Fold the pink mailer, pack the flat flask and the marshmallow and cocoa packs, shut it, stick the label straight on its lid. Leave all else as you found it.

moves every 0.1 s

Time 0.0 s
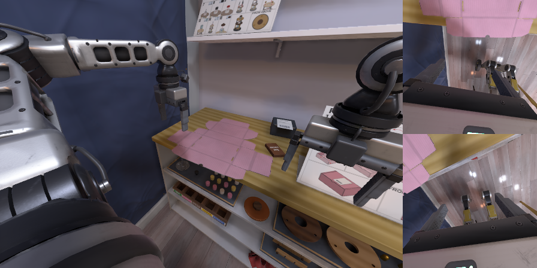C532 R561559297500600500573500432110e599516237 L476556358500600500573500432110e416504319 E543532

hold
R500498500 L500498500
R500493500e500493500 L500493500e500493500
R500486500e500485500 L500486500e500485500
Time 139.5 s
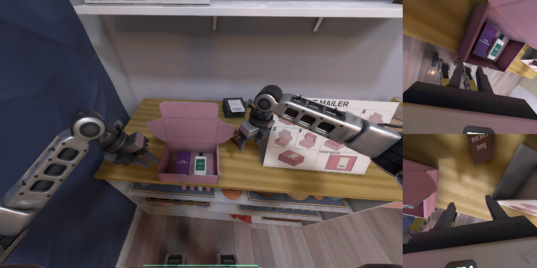C548 R548609333499600500590501544069e603556286 L458604311540591506590459515030e397584254 E500548

R516510542500475499500
R509511544501482500508
R501513543502492501500
R494513541504502502500
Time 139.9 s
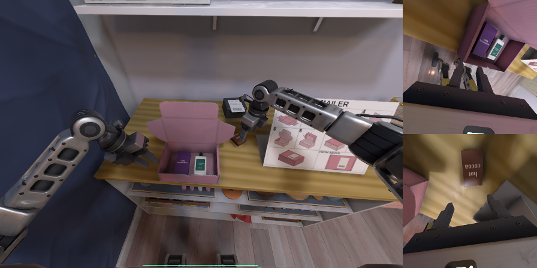C548 R553615353499600501576501565077e595555292 L458604311540591506590460515030e397584254 E500548

R488512538505510503500
R487510533506514503500
R491506520504510503500
R496503507
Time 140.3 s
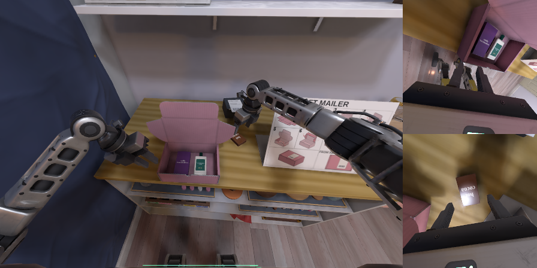C548 R549618364495600507584500554077e585557297 L459604311540591506590460515030e397584254 E500548

hold
R499500500
R499502500500500500506
R498516502500501500500
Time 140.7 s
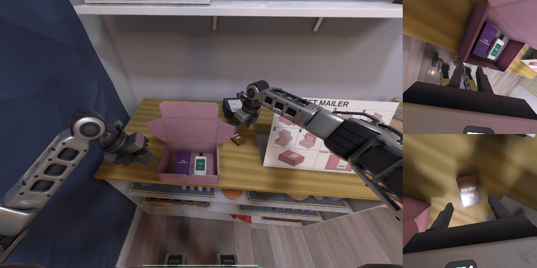C548 R549619364495600507584500554083e585557297 L458604311540591506590459515030e397584255 E500548

R497531503500502500500e488508501
R497536503
R498530502
R499523501
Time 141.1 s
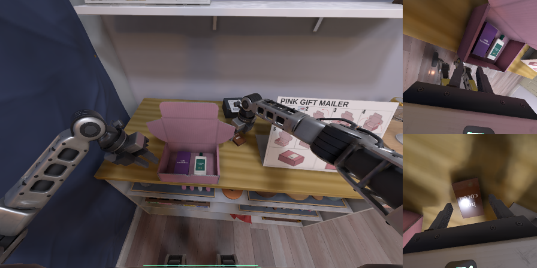C548 R548633365495600507585501552083e579561297 L458604311540591506590459515030e397584254 E500548

R500515501
R499507501
hold
R500500500
R500500500500500500497
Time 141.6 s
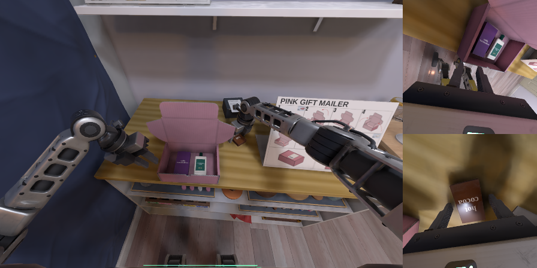C548 R547636366495600507585500552083e577563297 L458604311540591506590459515030e397584254 E500548

R500500500500500500496
R500500500
R500500500500500500497
hold
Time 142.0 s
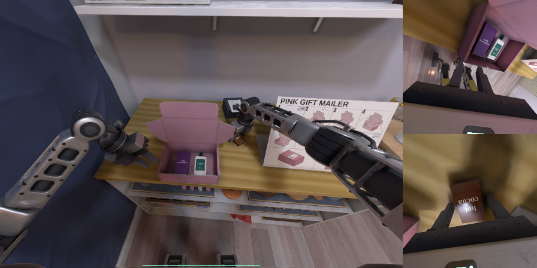C548 R548636366495600507585500552076e577563297 L458604311540591506590459515030e397584254 E500548

R500500500500500500497
hold
R500500500500500500497
hold
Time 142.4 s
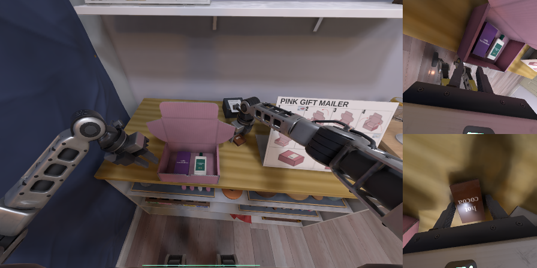C548 R547636366495600507585500552070e577563297 L458604311540591506590459515030e397584254 E500548

R500500500500500500497
hold
R500500500500500500497
hold
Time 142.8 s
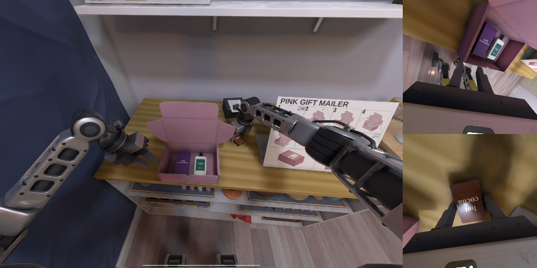C548 R548636366495600507585500552064e577563297 L458604311540591506590459515030e397584254 E500548

R500500500500500500497
hold
R500500500500500500497
hold
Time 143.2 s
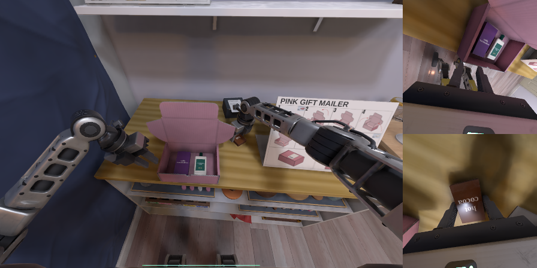C548 R548636366495600507585500552058e577563297 L458604311540591506590459515030e397584254 E500548

R500500500500500500497
hold
R500500500500500500497
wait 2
R500498500
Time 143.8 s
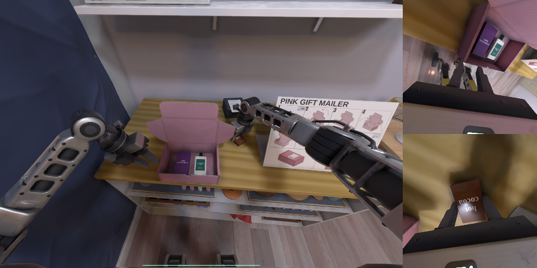C548 R548636366495600507585501552055e577563297 L458604311540591506590459515030e397584254 E500548

R501490499
R501478498
R503465496
R504460494
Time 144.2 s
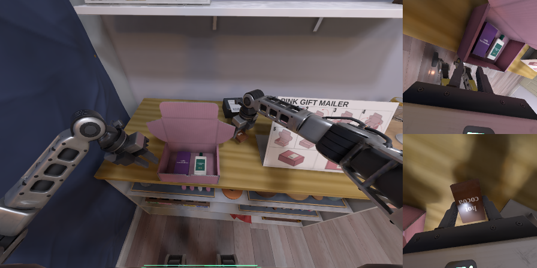C548 R548625364495600507585500552055e582560297 L458604311540591506590459515030e397584254 E500548

R503472495
R501490498
R500499500
hold
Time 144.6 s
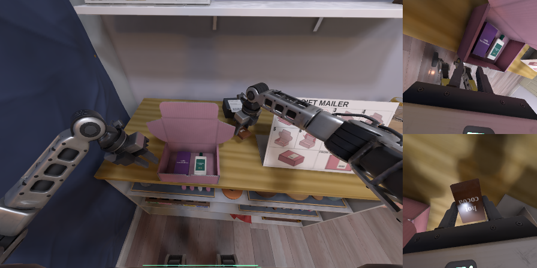C548 R549620363495600507585500552055e586558296 L458604311540591506590459515030e397584254 E500548

hold
hold
hold
R499501500
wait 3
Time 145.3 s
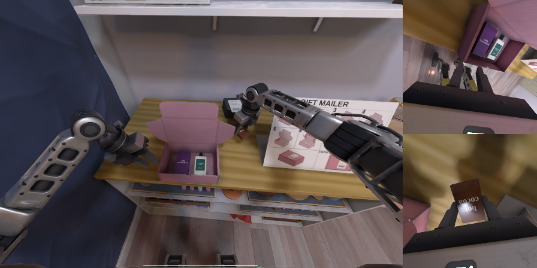C548 R549620363495600507585500552055e585558296 L458604311540591506590459515030e397584254 E500548

R505484489500505498500 L489492513491485496500e494492508
R508469477499509497500e526488492 L477484527481470492500e492486516
R509462468498510498500 L470479536474460489500e490481521
R507465462498508498500 L469479539472455487500e495484521
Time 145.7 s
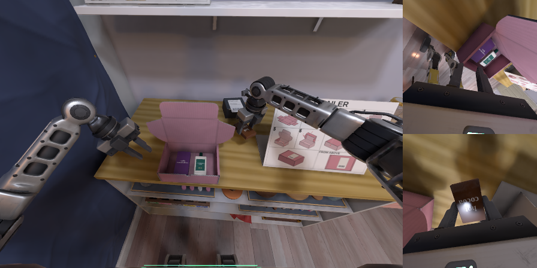C548 R551612357498600507589498545055e594554293 L452600318546589502578459547030e395579260 E500548

R503470456 L470479545471452487500e502489523
R497476450499502500500 L473481549470452487500
R489484446 L484487552470452487500
R480490446499501500500 L496494553472455488500
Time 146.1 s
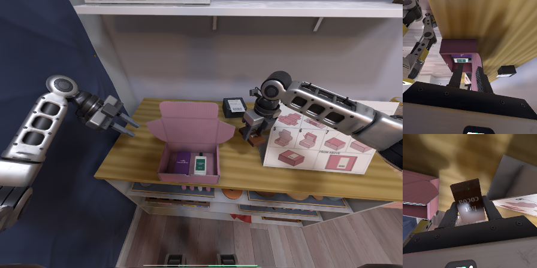C548 R550600335500600506592498540055e605552286 L440591340563578503510488599030e398574272 E500548

R468499452499503500500 L508501550482471493500
R457506461500506501500 L515504543
R448511474500511502500 L512504526
R444512486500515502500e460516522 L505502510
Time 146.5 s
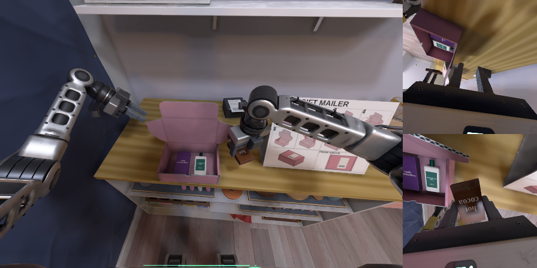C548 R533601319499600506595499531055e599558288 L444591357567574507485505599030e406570284 E500548

R441512496501517502500
R441511504501517501500
R444510509501517501500
R446510513501516501500
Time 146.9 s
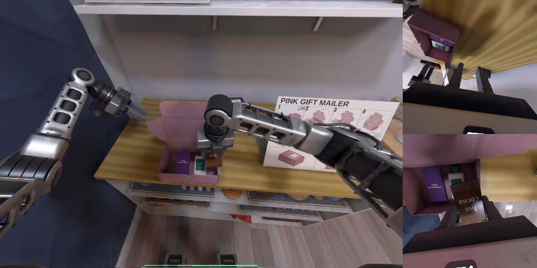C548 R508606320500600508600500507055e577563297 L444591358566575507485504599030e407570284 E500548

R450514514501512500500
R454520514501507500500
R459526513
R466530510
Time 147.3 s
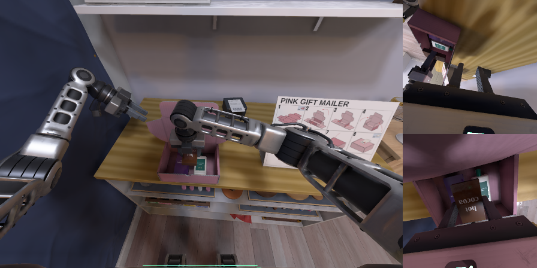C548 R488614325501600508600499494055e556566299 L444591358566575507485504599030e407570284 E500548

R479530507
R491529504e489506495
R498524503e497505496
R500517502e499504497
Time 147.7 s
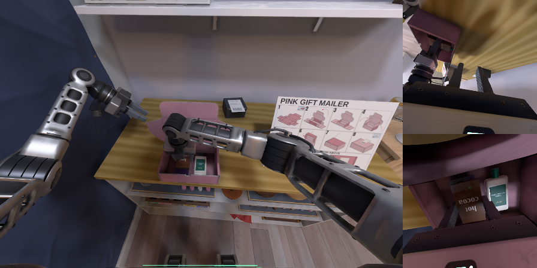C548 R482626328501600509600500495055e549569297 L444591358566575508485503599030e407571284 E500548

R500511500
R500506500
hold
hold
R500500500
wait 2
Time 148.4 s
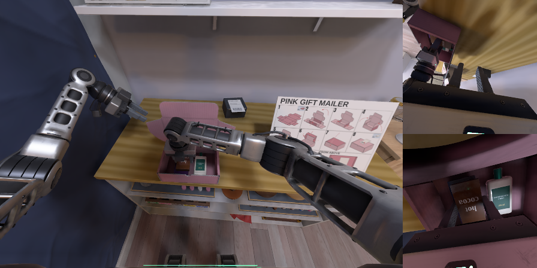C548 R482629328501600509600500495055e549570296 L444592358566575507485504599030e407571284 E500548

hold
R500500500500500500511
R500497500 L499500500
R500484499
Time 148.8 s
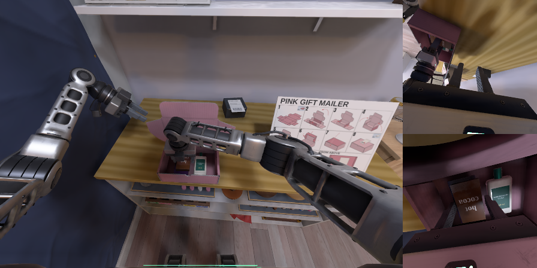C548 R482628327501600509600500495066e549570296 L444592358566575507485504599030e407571284 E500548

R501467497499502501500
R502455494492512509500
R507449491484524517500
R522449486477533524500e547510493
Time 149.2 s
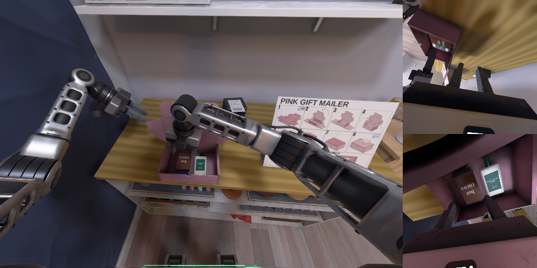C548 R484609324484599496595514471066e555568298 L444592358566574507485504599030e407571284 E500548

R537451483473538528500
R550455486471541529500 L501500500500499500500
R557458493471542530484
R561461501471542530500
